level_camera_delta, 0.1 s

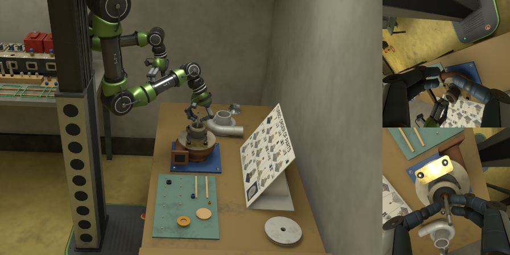R 70 989 1634, -10 100 2, -93 -10 35, 15, tips 0 -17 129, 12 15 131, -12 15 131. L -126 918 1801, -14 81 -57, 50 56 66, 21, tips 0 19 129, 12 -18 131, -12 -19 130. Base. Camera 1184, 2 53 85, 100 -4 0

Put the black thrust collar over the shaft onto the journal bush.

R496452492500502500501t500500500i500500500m500500500 L496502500500500501501t500500500i500499500m500500500 B500500500
